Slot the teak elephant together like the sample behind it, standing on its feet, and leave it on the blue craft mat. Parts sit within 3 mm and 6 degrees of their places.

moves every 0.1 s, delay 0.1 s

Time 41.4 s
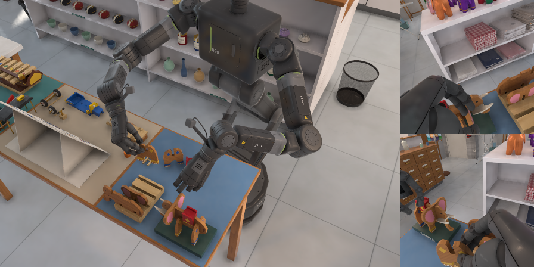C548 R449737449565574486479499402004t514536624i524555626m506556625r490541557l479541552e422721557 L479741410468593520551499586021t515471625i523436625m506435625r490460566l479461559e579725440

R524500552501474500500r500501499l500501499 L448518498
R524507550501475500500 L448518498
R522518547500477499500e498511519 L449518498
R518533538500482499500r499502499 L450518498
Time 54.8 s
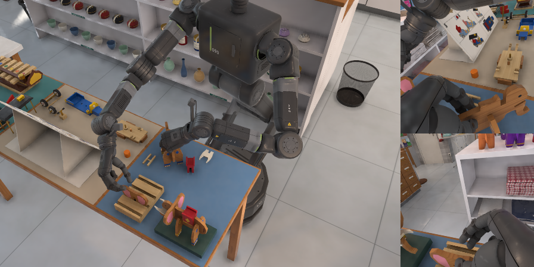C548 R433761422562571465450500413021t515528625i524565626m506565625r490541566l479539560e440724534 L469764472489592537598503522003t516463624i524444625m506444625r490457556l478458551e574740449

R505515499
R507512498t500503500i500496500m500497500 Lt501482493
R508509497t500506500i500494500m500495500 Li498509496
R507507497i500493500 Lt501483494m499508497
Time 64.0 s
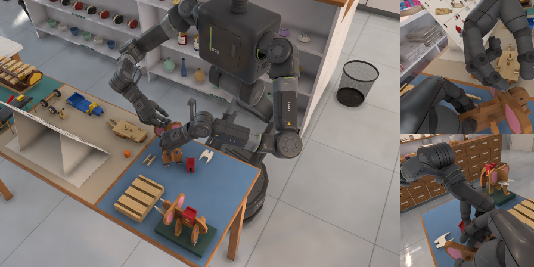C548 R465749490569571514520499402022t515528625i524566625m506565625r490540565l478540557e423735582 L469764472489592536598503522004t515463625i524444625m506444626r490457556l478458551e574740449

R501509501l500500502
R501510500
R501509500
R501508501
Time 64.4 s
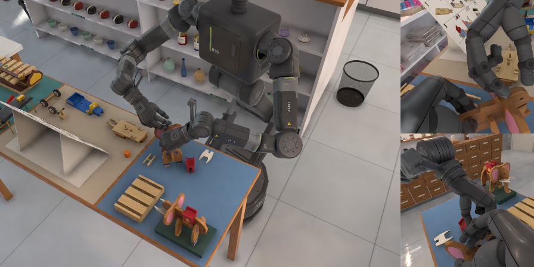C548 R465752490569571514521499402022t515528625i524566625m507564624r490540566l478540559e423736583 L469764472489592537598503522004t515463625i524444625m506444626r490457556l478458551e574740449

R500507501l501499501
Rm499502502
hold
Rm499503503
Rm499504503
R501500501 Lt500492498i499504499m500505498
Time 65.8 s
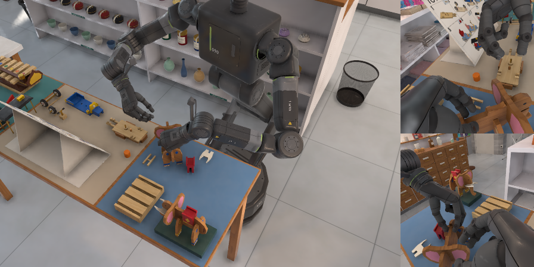C548 R445743493570571488483500401023t515528625i524566625m506566626r490540566l479539560e420729598 L470756468490590542598501521017t516469625i524438625m507438626r490457557l478458551e573737446

R453494508500526500500e498484532 L525477484494508499500t499513500i500487500m500487500r500501504l500502504
R459495508500523500500e499486526 L536489480490511499500r500502506l501501506
R470496506500517500500 L540503478489513499500
R482497504500511500500 L534519481490511499500r500502503l501501504
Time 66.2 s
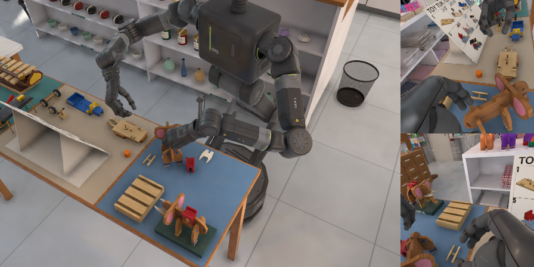C548 R427741495563571467453500412022t515528625i524566625m506565625r490540566l479539560e419724609 L482752460496595532600501507042t514481625i524425625m507425626r490459564l479461557e583730443

R493498501 L522535488494507499500r500500502l500500502
L511540495497503499500r500500502
L505534498r500500501l500500501
L502520499499501500500
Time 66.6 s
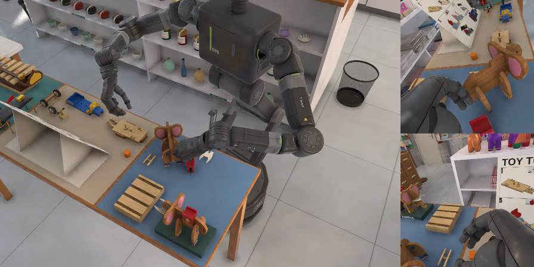C548 R425741496561570464450500414022t515528625i524566625m506565625r490540566l479539560e419723610 L488765457499596526600501500043t514482625i524425625m507425626r490460566l478461559e589732446

L501509500
hold
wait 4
R501499500 L500499501
hold
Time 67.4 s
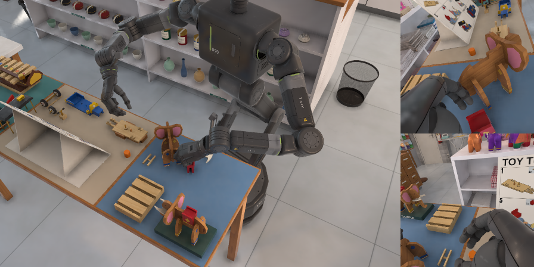C548 R425741496561571464450500414022t515528625i524566625m506565625r490540566l479539560e419724610 L488768457499597526600501500043t514482625i524425625m507425626r490460566l479461560e590733446

hold
R501500500
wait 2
R501499500t500499500i500502501m500499500
Rt499491501i498512502m500492494
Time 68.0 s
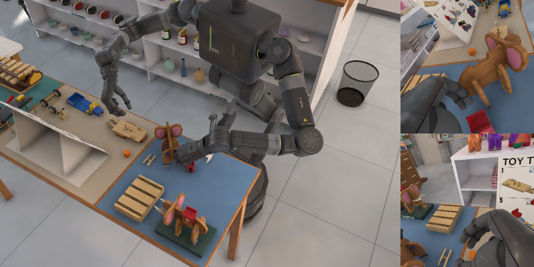C548 R425741495561571464450500414023t515528625i524566626m506565625r490540566l479539560e419724610 L488768457499597526600501500043t514482625i524425625m507425626r490460566l479461560e589733446

Rt499477502i496526502m499479476
Rt500466499i493532498m500479459
Rt500469497i493528496m500488462
Rm501499475
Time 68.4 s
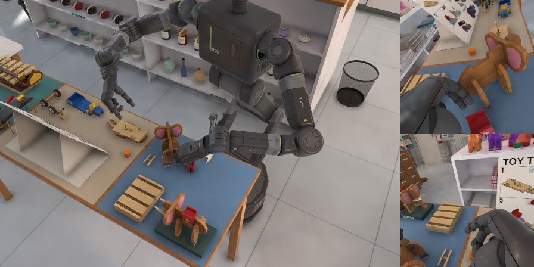C548 R425741495561571464450500414059t515496625i518599626m505542586r490540566l479539560e419724610 L488768457499597526600501500043t514482625i524425625m507425626r490460566l479461560e589733446

Rt500491498m501501489
hold
Rm500500497
hold
Rm500500499
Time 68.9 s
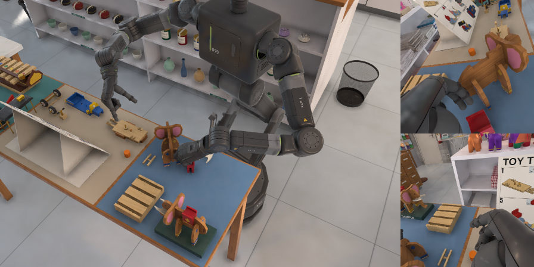C548 R425741495561571464450500414072t515488623i516606624m506544574r490540566l479539560e419724610 L488768457499597526600501500043t514482625i524425625m507425626r490460566l479461560e589733446

Rt500508502i499492502 L500501500
Rt500513502i499487502 L500509500500499500500
Rt501515500i500484498 L501518501
Rt500512497i500488495 L501521502
Rt500509491i500490488 L501518503t501496500i500503500m500504500
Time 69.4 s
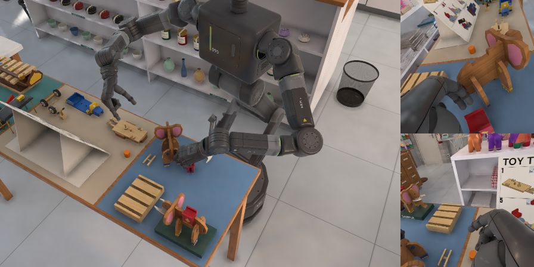C548 R425741495561571464450500414050t515502624i515590624m506544574r490540566l479539560e419724610 L488773457499597526600500501043t514482625i524425625m507425626r490460566l479461560e590735448

Rt500507491i500496492 L501515504499500499500t501493500i500505500m500506500
Rt500502495i500496493 L501513504i500505500m500506500
Rt500503494i500499498 L500508502t500494500i500505500m500506500
Rt500504498i500496499m500500499l500500499 Lt500494500i500505500m500506500
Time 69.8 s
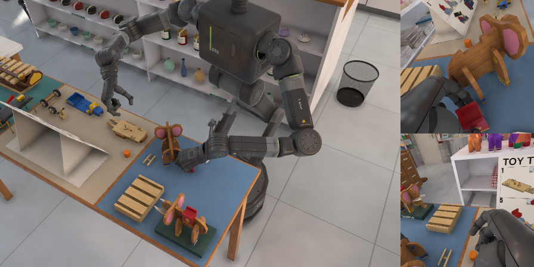C548 R425741495561571464450500414038t515510616i515582614m506544574r490540566l479539560e419724610 L488779458500597526600500501031t515476625i524429625m507430626r490460566l479461560e590737449

Rt500502496i500500499m500499500l500501500 Lt500495500i500505500m500506500
Rt500503500i500497499m500500499 Lt500494499i500506500m500507499
Rt500506500i501495499m500500498r500500498l500501498 Lt500499499i500506500m500501499
Rt500500498i500501499m500500501r499500500l500499500 Lt500497499i500501500m500503499
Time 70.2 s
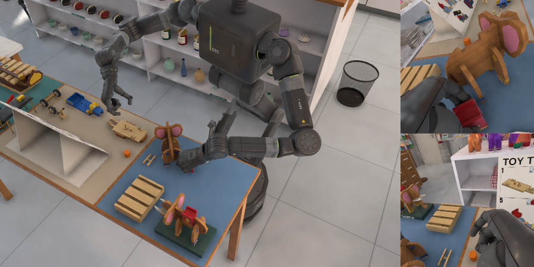C548 R425741495561571464450500414033t515513612i515579613m506543574r490540566l479540560e419724610 L488780458500597525600500501023t515473625i524435626m507436626r490460566l479461560e590737449

Rt500498498m500500501r500500501 Lt500489498i499503499m499505498r500500499l500500499
Rl500499501 Lt501482495i499505498m499508497r500500497l501500497
Lt502479494i499508497m499510496
L501494501t502481494r500500497l501499497
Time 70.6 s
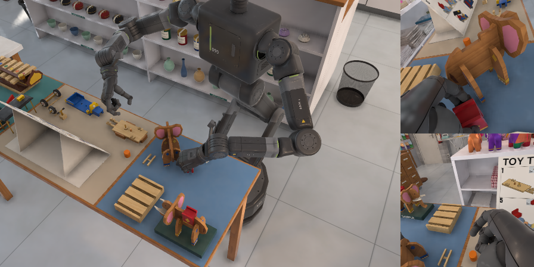C548 R425741495561571464450500414034t515513611i515581612m506543574r490540566l479539559e419724610 L488780458500597525600500501021t515472625i524435626m506436626r490460564l479461558e590737449

L501484501i499509497m500511496r500500497l501499497
L500473500
L500465500r500500497l500500498
L500457501r500499497l500500498
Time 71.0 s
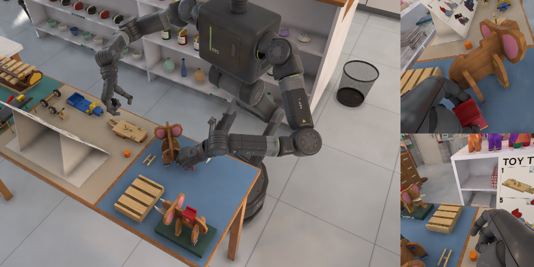C548 R425741495561571464450500414034t515513611i515581612m506543574r490540566l479539559e419724610 L488772458500597525600500501021t516472624i524436625m507436626r490460561l479460555e589734447

L499450501501499500500
L496447503501498500500r500499497l500499498
L492447506500497500500
L483455513500495500500
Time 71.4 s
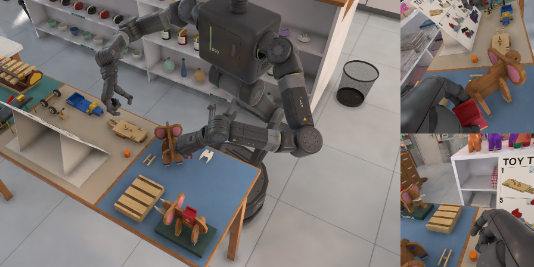C548 R425741495561571464450500414034t515513611i515581612m506543574r490540566l479539559e419724610 L487753459500597526600500503021t516472624i524436625m507436626r490459558l479460552e585728442

L471470521500491500500r500499499l500499499
L463485526500489500500
L463495526500489500500
L473503519500491501500r499499499
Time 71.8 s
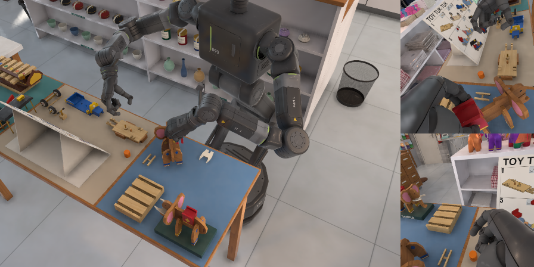C548 R425741495561571465450500414034t515513611i515581612m506543574r490540566l479539559e419724610 L475742467497597525599499515021t516472624i524436625m507436626r490458556l478458551e568728442

L486512511
L498513503
L502507500500500500500
hold
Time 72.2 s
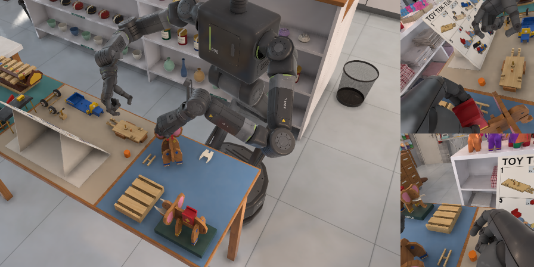C548 R425741495561570464450500414034t515513611i515581612m506543574r490540566l479539559e419724610 L469746471495597525598500521021t516472624i524436625m507436626r490457556l478458551e565731443

hold
hold
L501500501
L502502501499502501500
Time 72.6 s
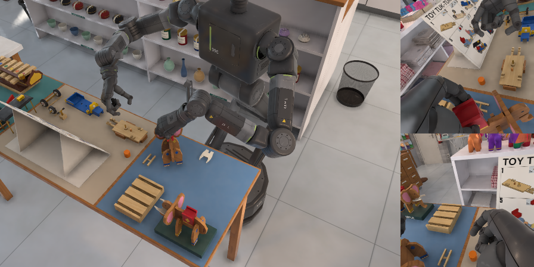C548 R425741495561570464450500414034t515513611i515581612m506543574r490540566l479539559e419724610 L469746471495597525598500521021t516472624i524436625m507436626r490457556l478458551e565731443

L502504502498503501500
L502505502
L501505502498502500500
L501505501
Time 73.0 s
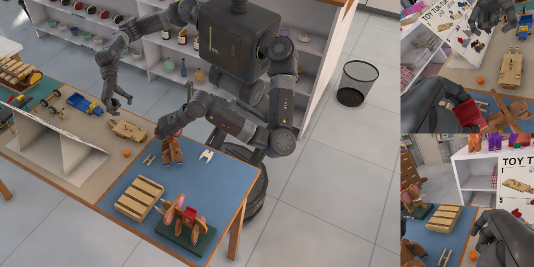C548 R425741495561570464450500414034t515513611i515581612m506543574r490540566l479539559e419724610 L469748472495597524598501518021t516472624i524436625m507436626r490457556l478458551e566732444

L501505500
L502505500
L502505500
L502505500
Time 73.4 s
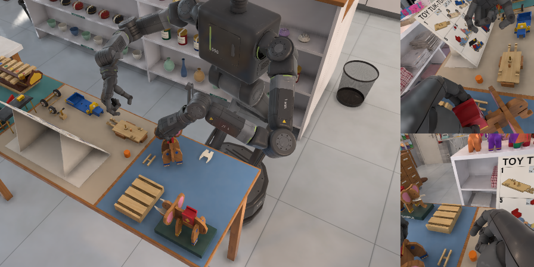C548 R425741495561570464450500414034t515513611i515581612m506543574r490540566l479539559e419724610 L469751472495597523599501517021t516472624i524436625m507436626r490457556l478458551e566733444

L501505500
L501505500
L501505500
L501505500
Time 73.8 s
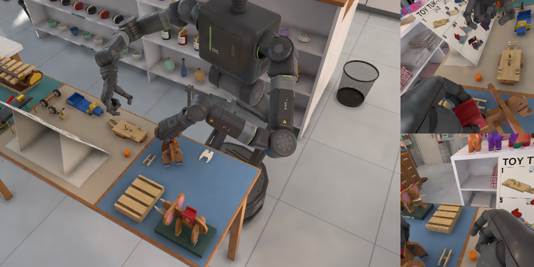C548 R425741495561570464450500414034t515513611i515581612m506543574r490540566l479539559e419724610 L469753472495597523599501517021t516472624i524436625m507436626r490457556l478458551e567734445

L501504500
L501504500
L502505500
L502505500
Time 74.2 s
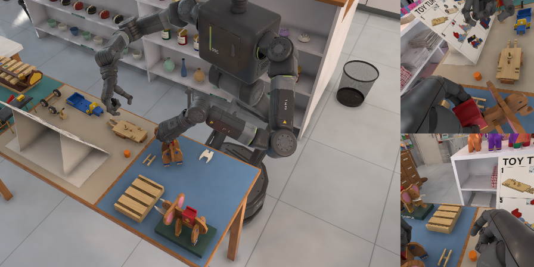C548 R425741495561570464450500414034t515513611i515581612m506543574r490540566l479539559e419724610 L469756472495597522599501517021t516472624i524436625m507436626r490457556l478458551e568735446

L501505500
L501505500
L501505500
L501504500
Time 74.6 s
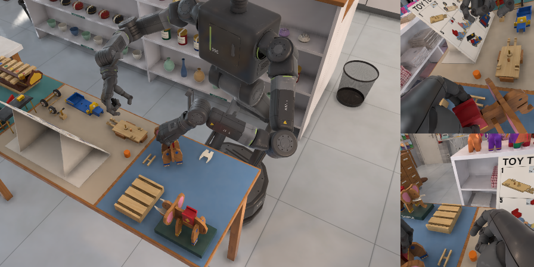C548 R425741495561570464450500414034t515513611i515581612m506543574r490540566l479539559e419724610 L469758472495597523599501517021t516472624i524436625m507436626r490457556l478458551e569736446

L501504500
L501505500
L501505500
hold
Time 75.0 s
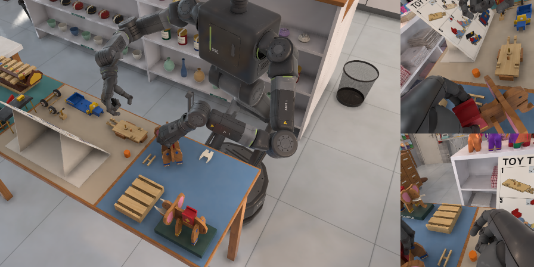C548 R425741495561570464450500414034t515513611i515581612m506543574r490540566l479539559e419724610 L469760472495597523599501517021t516472624i524436625m507436626r490457556l478458551e569737447

hold
L502502501t500487497i499506499m499507498
Lt500496499i500502499m500502499
Lt500501500i500499500m500499500
L501501500t500501500i500499500m500499500
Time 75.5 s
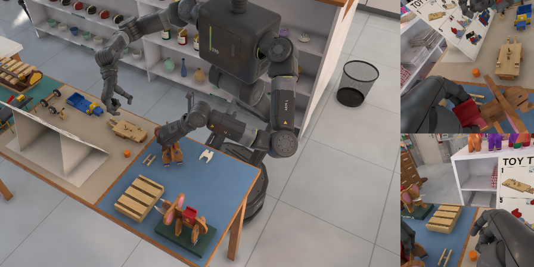C548 R425741495561570464450500414034t515513611i515581612m506543574r490540566l479539559e419724610 L469760472495597522599501517023t516473625i524435625m507435626r490457556l478458551e569737447

Lt500502500i500498500m500498500
R503498499500499501500 L501498500t500502500i500498500m500498500
R514498496499493504500 L502488500t500506500i500494500m500492500r500501502l500501501
R526498492498486508500 L502477500501500501500t500510499i500489500m500488499r500501504l501502503
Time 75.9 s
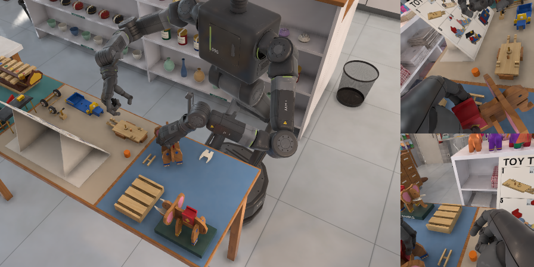C548 R427741495561572466453499412034t515513611i515581612m506543574r490540566l479539559e419724609 L469759472495597523599501517029t516476625i524432625m507432626r490458556l478458551e569736447

R538498488497480511500 L502472496503500501500t500508500i500491500m500491499l501502506
R543498486496477513500 L503475492507500501500t499505500r500501506l500500504
R546498485496476514500 L503485486512500502500l500500502
R547498485496475514500 L504496482516499503500r500500503l500500502
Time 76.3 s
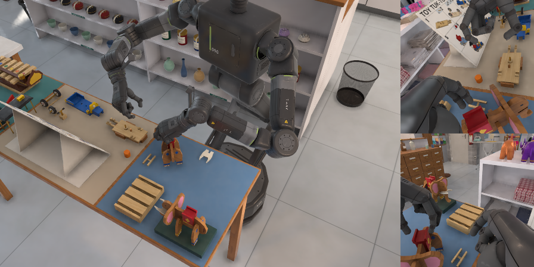C548 R443741490556580480482489402034t515513611i515581612m506543574r490540566l479539559e419727598 L470750469494595531599501517046t515484625i524423625m507423625r490459563l478460556e569733444

R548498485496475514500 L505504479518499503500i499500500r500500502
R547498486496475514500 L505506479519499503500r500500502
R546498486496476514500 L505508480519500503500r500500502l501500502
R546498486496476514500 L505509481518499503500t500497500i500503500m499503500r500500502l501501502
